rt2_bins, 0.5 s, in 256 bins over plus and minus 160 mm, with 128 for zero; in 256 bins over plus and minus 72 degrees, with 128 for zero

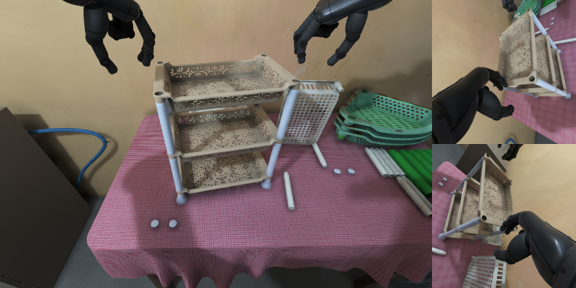R 590 -213 386, 29 -1 -96, 27 96 7, 44, tips 15 18 124, 24 76 126, 6 76 125, -10 40 66, -21 39 60. L 528 159 397, 22 13 -97, -66 75 -5, 44, tips 15 -17 124, 24 -76 125, 6 -76 125, -10 -40 66, -21 -39 60. Base. Head 0 31. Camera 172 0 513, 75 0 -66, 0 -100 0

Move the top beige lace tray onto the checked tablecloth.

0 144 178 126 121 124 171 139 128 128 128 128 128 128 128 128 128 128 128 128 128 128 128 150 96 117 137 125 81 138 128 128 128 128 128 128 128 128 128 128 128 128 128 128 128 128 128 128 128 128
